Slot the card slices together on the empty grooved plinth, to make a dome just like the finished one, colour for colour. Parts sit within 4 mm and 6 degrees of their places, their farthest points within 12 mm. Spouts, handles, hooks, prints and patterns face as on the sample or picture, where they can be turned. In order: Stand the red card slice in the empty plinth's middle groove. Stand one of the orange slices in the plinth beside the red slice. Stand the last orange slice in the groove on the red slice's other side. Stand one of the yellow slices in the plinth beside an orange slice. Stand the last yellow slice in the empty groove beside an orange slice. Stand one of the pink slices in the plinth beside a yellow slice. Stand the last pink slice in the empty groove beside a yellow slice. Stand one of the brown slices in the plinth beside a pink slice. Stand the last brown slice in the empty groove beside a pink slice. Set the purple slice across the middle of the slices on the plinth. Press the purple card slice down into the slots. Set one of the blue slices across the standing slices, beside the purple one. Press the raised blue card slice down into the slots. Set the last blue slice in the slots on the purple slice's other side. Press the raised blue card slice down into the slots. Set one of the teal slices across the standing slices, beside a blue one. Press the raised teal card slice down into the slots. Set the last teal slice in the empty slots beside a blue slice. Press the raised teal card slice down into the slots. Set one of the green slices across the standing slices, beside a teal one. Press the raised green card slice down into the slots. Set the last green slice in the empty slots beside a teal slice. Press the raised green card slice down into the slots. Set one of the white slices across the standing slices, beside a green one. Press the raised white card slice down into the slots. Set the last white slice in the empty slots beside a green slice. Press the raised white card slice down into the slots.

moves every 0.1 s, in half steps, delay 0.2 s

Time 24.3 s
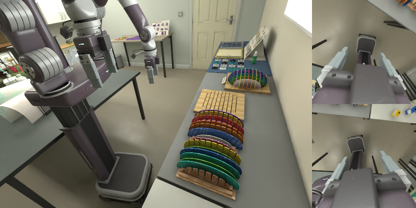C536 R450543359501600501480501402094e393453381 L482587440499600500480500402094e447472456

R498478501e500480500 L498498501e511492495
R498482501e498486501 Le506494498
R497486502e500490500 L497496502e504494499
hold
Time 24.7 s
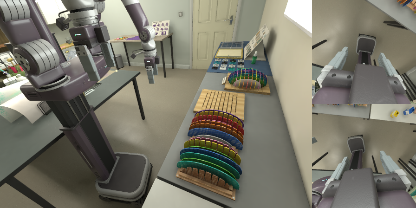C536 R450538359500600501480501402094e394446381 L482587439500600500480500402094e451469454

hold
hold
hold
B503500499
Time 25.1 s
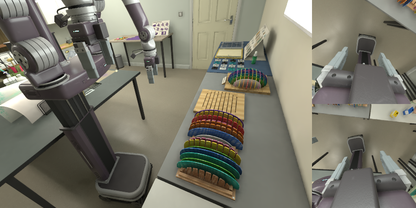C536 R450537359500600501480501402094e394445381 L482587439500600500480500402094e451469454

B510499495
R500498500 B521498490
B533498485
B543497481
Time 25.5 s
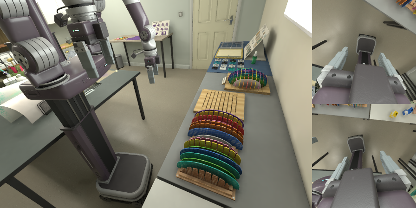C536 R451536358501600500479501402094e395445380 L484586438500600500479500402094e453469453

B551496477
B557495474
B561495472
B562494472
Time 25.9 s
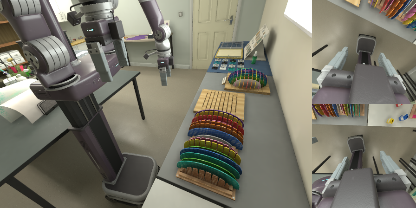C536 R465536348501600500473501404094e408445374 L503587426500600500474500404094e470469444

B561494473
B558495474
B552496476
B544496480
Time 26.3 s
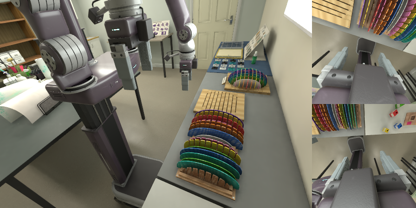C536 R481537335501600501466501406094e428445365 L524587411500600500467500406094e495469429

B535497484
B524498489
B512500494
hold
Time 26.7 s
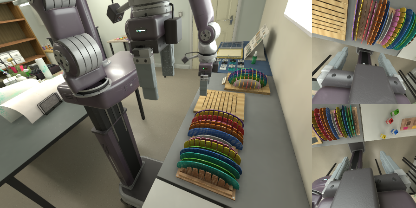C536 R494537322500600501460501408094e441445356 L542587395499600500461500408094e513468416

hold
hold
hold
hold
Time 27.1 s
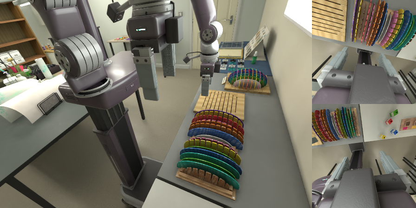C536 R494536322501600500460501408094e443445355 L542586394500600500460500408094e515468414

hold
hold
hold
R494498502 L497500502500500500460
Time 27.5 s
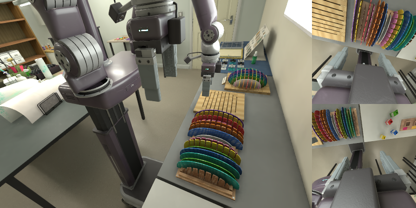C536 R495537321500600501460501408094e444445355 L543587393500600500460500408094e516469414

R489498495500504500500 L507514500500502500460
R482498483500510500500 L518530495500502500460
R466500467500520500500 L534556489500504500460
R450500454500528500500 L546576486499506498473
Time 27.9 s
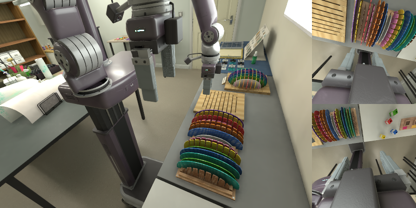C536 R493536320501600501458501409094e444445355 L544589393500600500459500409052e517470413

R441498448500532500500 L546584486499506498500
R437498446498534501500 L541584489499504498500
R437498446498534501500 L530580492499504498500
R442498450498532501500 L519574497
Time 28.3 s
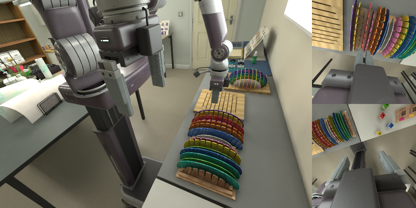C536 R484537310502600501441502420094e442445354 L553605390499600500456500410011e526483409

R455498462499524503500 L509558499
R469498475499516503500 L503544501
R482498488 L501524502
hold
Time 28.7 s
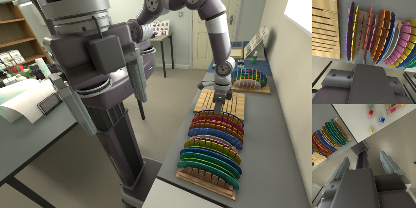C536 R473537301501600501426502433094e441445352 L557619389499600500455500411011e533498406

hold
hold
hold
L498498501
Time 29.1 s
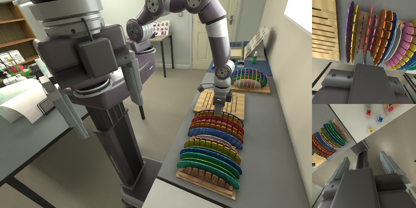C536 R472537300501600501425501434094e441445351 L557621389500600500455500411011e533500405

R498496504 L497496502
hold
hold
hold
hold
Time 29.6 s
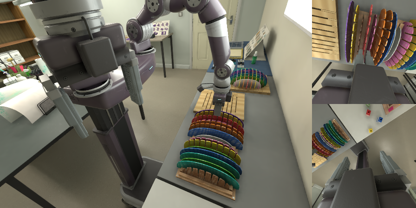C536 R472536300501600501425501434094e441445352 L557621389500600500455500411011e533500405

L501504502
L501512502
L501522502
L498528501
L498528501
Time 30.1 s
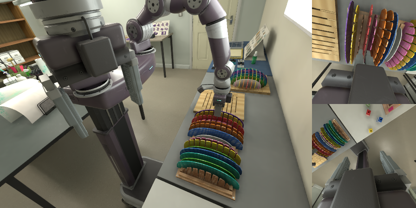C536 R472536300501600501425501434094e441445352 L557622389500600500455500411011e534501405

L497522502
L499512503
hold
hold
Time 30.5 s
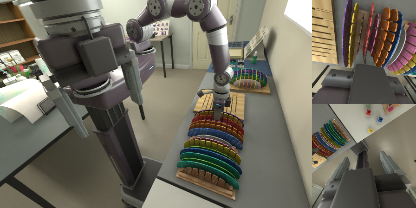C536 R472536300501600501425501434094e441445352 L557628389500600500455500411011e535507404

hold
L498498501500500500490
hold
hold
hold
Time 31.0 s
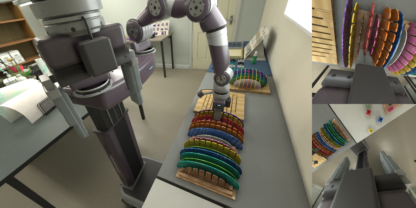C536 R472536300501600501425501434094e441445352 L557629389500600500455500411002e535507404

L499490503
L499474503
L498446501
L497418502
L499402506500498500500
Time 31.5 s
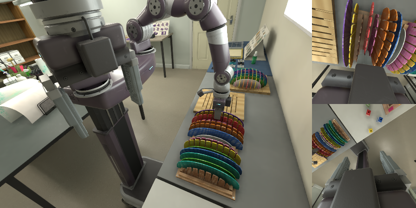C536 R472536300501600501425501434094e441445352 L557627389500600500455500411002e534505405

L502394511500494500500
L512404528500480500500
L524426554501462502500
L533454574501446502500
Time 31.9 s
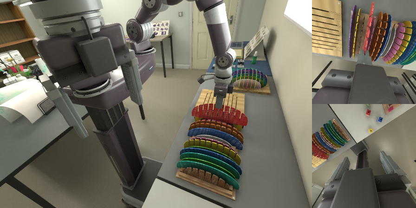C536 R472536300501600501425501434094e441445352 L557608390501600499457500410002e530489408

L537478584500440500500
L538492585502438499500
L536498586502436499500
L537498584502438499500
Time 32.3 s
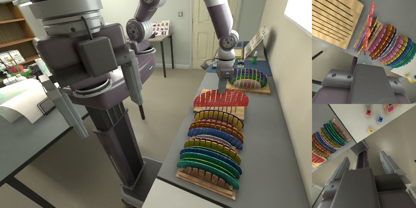C536 R472536300501600501425501434094e441445352 L564597403500600499489499401002e531480419

L535500585502438499500
L536500586502436499500
L538502585501436497500
L540506584501436497500
